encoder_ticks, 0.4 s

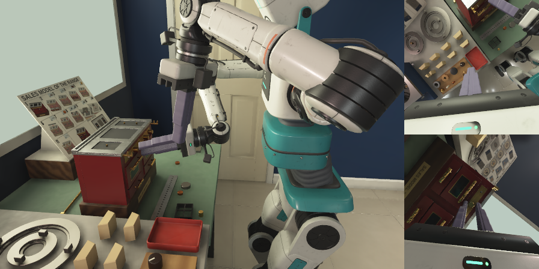R joints 92 -6 -124 104 3 -90 5, 531 117 220, 95 27 -15, 0 49 87, 25. L joints 154 73 -122 120 -68 100 14, 364 340 364, 20 0 -98, -49 -86 -10, 0. Torso joints 362. Base. Camera 249 871 592, 11 -92 -38, -99 -12 -1
3093,1981,643,3227,2083,1027,2105,25,3801,2880,661,3413,1270,3181,2211,0,362,0,0,2048

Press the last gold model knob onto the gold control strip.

3096,1977,642,3289,2088,963,2111,25,3800,2880,660,3413,1269,3181,2211,0,363,0,0,2048
